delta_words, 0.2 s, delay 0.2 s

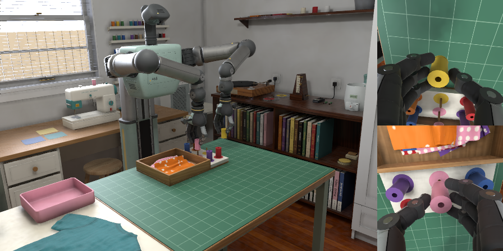R 24 518 1574, -3 100 4, -67 -5 74, 24, tips 0 -21 145, 23 16 146, 0 21 147, -23 15 146. L 170 512 1726, -4 100 3, 68 4 -73, 25, tips 0 21 145, 23 -16 145, 0 -22 147, -23 -18 146. Base. Camera 624, -1 27 96, 100 4 0

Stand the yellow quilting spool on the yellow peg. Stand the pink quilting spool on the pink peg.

R left 1 down 7 away 1 tipright 1 close 14t500502500i500501500m500496499r500502500 L right 0 close 15t500496498i500500500m500507498r500501500 B500500500
